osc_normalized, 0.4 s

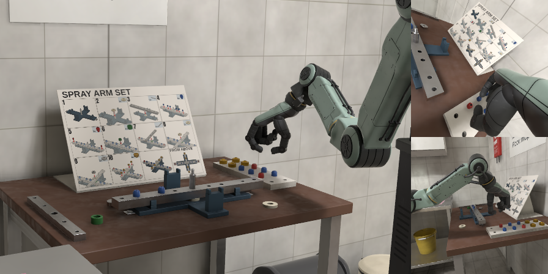R 670 136 92, 0 0 -100, 62 78 0, 12, tips 22 34 129, 23 79 130, 8 52 89, -14 49 80. Base. Camera -1057 664 487, 96 -19 -19, -19 -98 3

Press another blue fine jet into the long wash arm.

[0.183, -0.202, -0.138, 0.002, 0.007, 0.092, 0.79, 0.000, 0.000, 0.000, 0.000, 0.000, 0.000, 0.000, 0.000, 0.000, 0.000, 0.000, 0.000, 0.000, 0.000, 0.000]
